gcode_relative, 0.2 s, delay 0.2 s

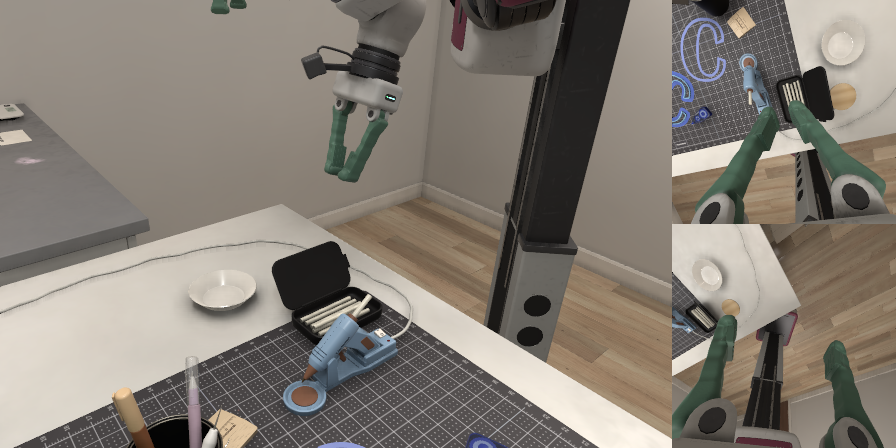R 526 49 432, 0 0 -100, 0 -100 0, 100. L 286 381 259, 25 24 -94, 70 -72 0, 14. Camera 235 1036 507, 8 -89 -45, -99 -10 3

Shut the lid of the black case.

T1 G91 G1 X-0.1 Y-0.3 Z4.5
T2 G91 G1 X-0.1 Y0.0 Z4.3
